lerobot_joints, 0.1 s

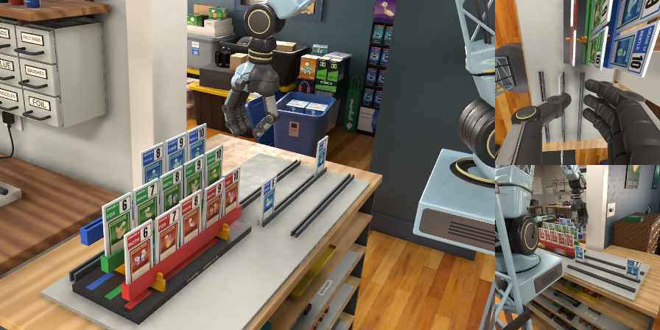R joints -23 17 -16 115 6 44 9, 631 94 293, 8 0 -100, 99 -7 8, 22, tips 0 -24 176, 30 21 178, 0 21 178, -30 22 178. Torso joints 583. Base. Camera 92 1245 743, 39 -83 -40, -89 -45 5
{"j1.pos": -23.3, "j2.pos": 16.9, "j3.pos": -15.8, "j4.pos": 114.9, "j5.pos": 5.6, "j6.pos": 44.3, "j7.pos": 8.6, "grip.pos": 14, "thumb_x.pos": 0.0, "thumb_y.pos": -23.7, "thumb_z.pos": 175.5, "index_x.pos": 30.3, "index_y.pos": 21.2, "index_z.pos": 177.9, "middle_x.pos": 0.0, "middle_y.pos": 21.3, "middle_z.pos": 177.8, "ring_x.pos": -30.3, "ring_y.pos": 21.8, "ring_z.pos": 177.8, "t1.pos": 583.5, "forward.pos": 0.0, "left.pos": 0.0, "turn_left.pos": 0.0}

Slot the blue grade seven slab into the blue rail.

{"j1.pos": -17.6, "j2.pos": 15.4, "j3.pos": -16.9, "j4.pos": 117.9, "j5.pos": 5.9, "j6.pos": 42.9, "j7.pos": 1.5, "grip.pos": 14, "thumb_x.pos": 0.0, "thumb_y.pos": -23.8, "thumb_z.pos": 175.5, "index_x.pos": 30.3, "index_y.pos": 21.3, "index_z.pos": 177.8, "middle_x.pos": 0.0, "middle_y.pos": 21.4, "middle_z.pos": 177.7, "ring_x.pos": -30.3, "ring_y.pos": 21.9, "ring_z.pos": 177.7, "t1.pos": 583.5, "forward.pos": -0.1, "left.pos": 0.0, "turn_left.pos": 0.0}
